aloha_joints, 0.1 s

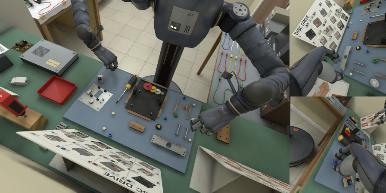R joints 46 96 -69 125 122 -48 -74, 318 -306 44, 1 6 -100, 13 99 6, 5, tips 15 36 125, 24 58 125, 6 54 126, -10 42 56, -22 41 51. L joints 68 46 -55 97 82 -74 -8, 575 169 165, 0 0 -100, -61 79 0, 35, tips 15 -22 125, 24 -72 126, 7 -72 125, -9 -40 66, -21 -39 60. Torso joints 653. Camera 869 -32 708, -54 -6 -84, -26 96 10
[1.194, 0.797, -0.952, 1.690, 1.427, -1.294, -0.140, 0.36, 0.015, -0.022, 0.125, 0.024, -0.072, 0.126, 0.007, -0.072, 0.125, -0.009, -0.040, 0.066, -0.021, -0.039, 0.060, 0.796, 1.682, -1.208, 2.182, 2.127, -0.846, -1.297, 0.05, 0.015, 0.036, 0.125, 0.024, 0.058, 0.125, 0.006, 0.054, 0.126, -0.010, 0.042, 0.056, -0.022, 0.041, 0.051, 0.653]

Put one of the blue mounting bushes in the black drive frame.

[1.195, 0.795, -0.953, 1.686, 1.427, -1.294, -0.142, 0.37, 0.015, -0.022, 0.125, 0.024, -0.072, 0.126, 0.007, -0.072, 0.125, -0.009, -0.040, 0.066, -0.021, -0.039, 0.060, 0.837, 1.648, -1.129, 2.194, 2.107, -0.918, -1.176, 0.00, 0.015, 0.043, 0.122, 0.023, 0.055, 0.124, 0.006, 0.049, 0.123, -0.010, 0.043, 0.056, -0.021, 0.041, 0.052, 0.653]
